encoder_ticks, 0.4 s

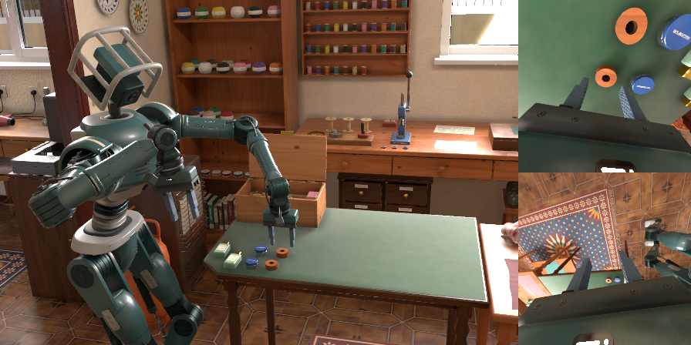R joints 105 75 -78 121 -80 103 -43, 377 -323 1132, 18 1 -98, -98 0 -18, 49. L joints 85 23 -112 78 -94 71 -32, 511 142 831, 0 12 -99, -100 0 0, 57. Torso joints 423. Base. Camera 959 -1574 1740, -27 90 -35, 96 27 -5
3241,2906,1161,3426,1138,3220,1557,49,3013,2305,769,2932,980,2857,1680,57,423,0,0,2048

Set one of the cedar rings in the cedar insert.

3240,2906,1161,3426,1138,3219,1557,49,3005,2302,766,2928,973,2847,1682,57,423,0,0,2048
